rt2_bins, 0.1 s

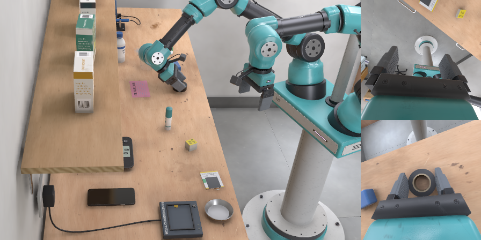R 577 -320 29, -64 37 -67, 50 86 -1, 59. L 661 249 334, 0 0 -100, 0 -100 0, 94. Camera 1564 1271 1200, -43 -68 -59, -87 48 8

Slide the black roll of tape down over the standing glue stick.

0 133 135 140 128 128 124 121 128 128 128 128 128 128 0
